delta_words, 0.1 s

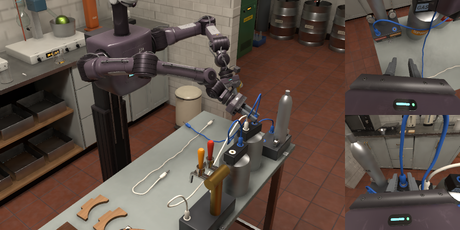R 338 801 1275, 79 43 -44, -49 0 -87, 26. L 278 841 1480, 25 86 -44, -87 0 -49, 32. Base. Camera 1041, -1 52 85, 100 2 0

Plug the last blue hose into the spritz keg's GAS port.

R down 1 tipaway 0 close 26 L right 0 tipaway 0
